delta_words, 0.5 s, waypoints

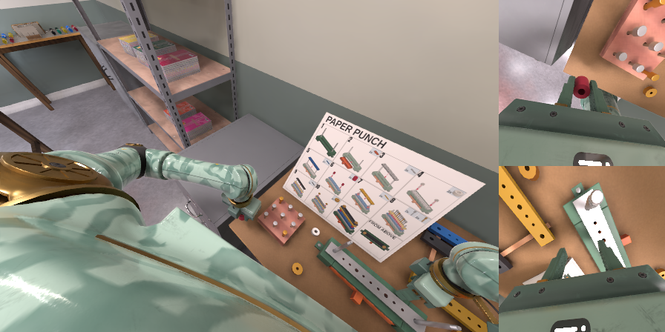R 432 554 20, 4 100 -8, -89 0 -46, 58. L -23 545 221, 1 100 0, 85 -1 -53, 27. Base. Camera 654, 0 78 62, 100 0 0

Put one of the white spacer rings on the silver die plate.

R right 80 down 10 near 20 tipnear 6 cw 21 tipright 2 L up 1 close 8 B500500501
